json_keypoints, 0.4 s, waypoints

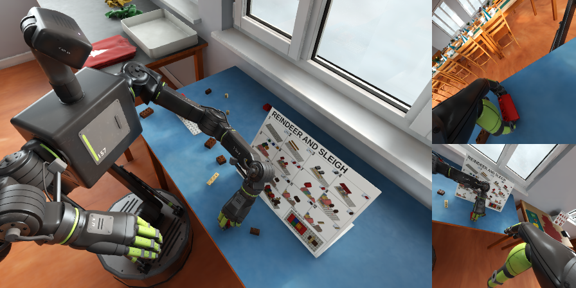R 382 -245 336, 0 0 -100, 83 56 0, 96, tips 15 -12 123, 21 106 124, 4 106 125, -13 107 122, -28 104 102. L 503 35 19, 0 0 -100, 38 92 0, 59, tips 15 -10 124, 24 -84 126, 7 -84 125, -10 -40 65, -21 -39 59. Base. Camera 646 -342 875, -30 58 -75, 90 44 -2
{"right": {"points": [381.8, -244.5, 456.0, 333.8, -277.5, 336.1, 429.6, -212.2, 335.9], "thumb": [15.0, -12.0, 123.1], "index": [21.1, 105.7, 124.2], "middle": [4.0, 106.3, 125.3], "ring": [-12.5, 106.7, 121.6], "little": [-28.1, 104.4, 102.2]}, "left": {"points": [502.9, 35.1, 139.1, 518.1, 72.0, 19.2, 488.0, -1.3, 19.0], "thumb": [15.0, -9.8, 124.4], "index": [23.8, -84.0, 125.5], "middle": [6.5, -84.0, 125.2], "ring": [-9.6, -40.1, 65.4], "little": [-21.4, -39.0, 58.9]}, "base": [0.0, 0.0, 0.000]}

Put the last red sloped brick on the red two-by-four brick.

{"right": {"points": [381.8, -244.4, 456.0, 333.8, -277.4, 336.1, 429.7, -212.1, 335.9]}, "left": {"points": [502.9, 34.7, 165.8, 515.0, 63.8, 45.9, 491.2, 6.0, 45.8], "thumb": [18.0, -45.8, 116.4], "index": [21.9, -65.3, 123.6], "middle": [6.1, -65.3, 121.3], "ring": [-9.6, -40.1, 61.1], "little": [-20.4, -40.0, 55.9]}}
